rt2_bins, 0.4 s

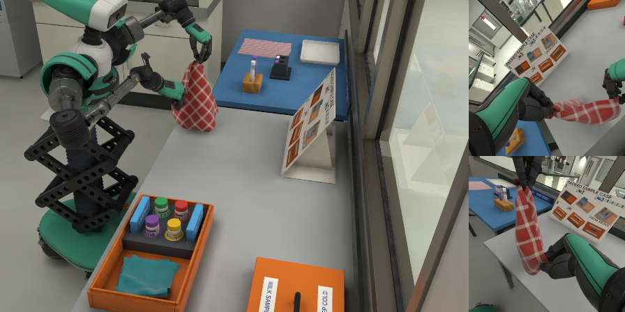R 408 -57 161, -6 42 -91, 94 32 9, 0, tips 16 39 125, 22 51 126, 4 48 126, -13 47 121, -28 49 109. L 472 74 284, 1 0 -100, -96 27 -1, 0, tips 14 -39 126, 21 -51 126, 4 -51 126, -13 -47 121, -27 -49 109. Base. Camera 852 -1653 1014, -11 83 -55, 99 16 4

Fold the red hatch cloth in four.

0 125 102 171 75 118 132 255 128 128 128 128 128 128 128 128 128 128 128 128 128 128 128 101 139 125 128 127 117 255 128 128 128 128 128 128 128 128 128 128 128 128 128 128 128 128 128 128
